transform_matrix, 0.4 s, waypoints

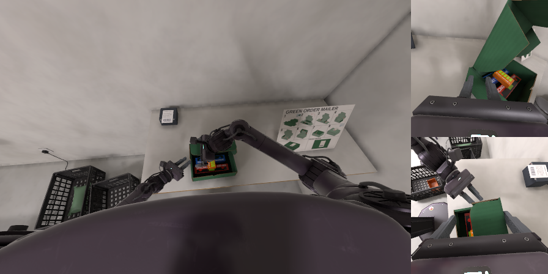R 401 7 1013, 18 46 -87, 98 -6 17, 110. L 420 76 885, 64 -70 -31, -67 -71 22, 28. Base. Head -5 59. Camera 118 -4 1635, 52 -5 -86, -9 -100 0
right matrix: -0.023 0.984 0.179 0.401 0.888 -0.062 0.456 0.007 0.460 0.169 -0.872 1.013; gripper: 0.110
left matrix: 0.370 -0.674 0.639 0.420 -0.070 -0.706 -0.704 0.076 0.926 0.216 -0.309 0.885; gripper: 0.028
base: 0.000 0.000 0.000
head: -0.091 1.027

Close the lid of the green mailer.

right matrix: -0.093 0.986 0.140 0.376 0.884 0.017 0.468 0.005 0.459 0.167 -0.873 1.013
left matrix: 0.391 -0.678 0.623 0.417 -0.095 -0.703 -0.705 0.073 0.916 0.216 -0.339 0.875
head: -0.094 1.027
